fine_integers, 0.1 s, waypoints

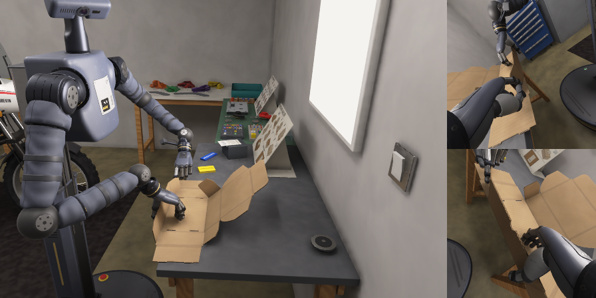R 321 -76 820, -5 -5 -100, 81 58 -7, 70, tips 15 4 125, 21 90 125, 4 90 125, -12 89 122, -28 91 108. L 328 210 817, 1 -20 -98, -4 98 -20, 0, tips 33 -78 95, 29 -110 121, 6 -40 64, -10 -37 59, -21 -37 55. Base. Camera 541 -1059 1487, -2 93 -37, 100 2 2
32060,-7619,82007,-14317,-27670,1044,7033,1505,437,12474,2134,8979,12490,419,8961,12502,-1249,8948,12174,-2764,9144,10844,32828,20955,81717,-608,31184,-3093,0,3302,-7826,9478,2914,-10981,12136,568,-4019,6424,-964,-3726,5897,-2140,-3744,5472,0,0,0

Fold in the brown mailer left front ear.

31685,-7733,80935,-14210,-27424,1487,7245,1500,484,12506,2128,8958,12491,495,9380,12700,-1246,8966,12174,-2749,9179,10802,35851,20027,82717,-72,31347,-2284,0,3282,-7751,9514,2918,-11120,12069,563,-4078,6414,-981,-3811,5932,-2114,-3664,5465,-1,0,1
